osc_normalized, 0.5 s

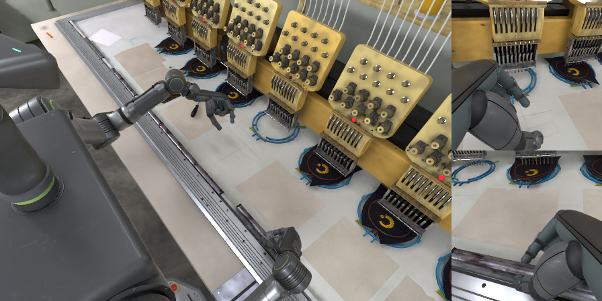R 493 -94 47, -13 63 -77, 99 1 -16, 9, tips 18 36 148, 18 72 150, 8 53 77, -12 50 68, -26 49 62. L 629 322 173, 0 -60 -80, -100 0 0, 27, tips 18 -24 148, 18 -87 150, 7 -52 88, -12 -48 79, -26 -47 71. Camera 131 -336 975, 39 52 -76, 80 -60 0

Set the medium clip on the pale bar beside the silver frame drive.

[-0.003, 0.004, -0.052, -0.013, 0.010, -0.001, 1.00, 0.000, 0.000, 0.000, 0.000, 0.000, 0.000, 0.000, 0.000, 0.000, 0.000, 0.000, 0.000, 0.000, 0.000, 0.000, 0.000, 0.000, 0.000, 0.000, 0.000, 0.000, 0.52, 0.000, 0.000, 0.000, 0.000, 0.000, 0.000, 0.000, 0.000, 0.000, 0.000, 0.000, 0.000, 0.000, 0.000, 0.000]
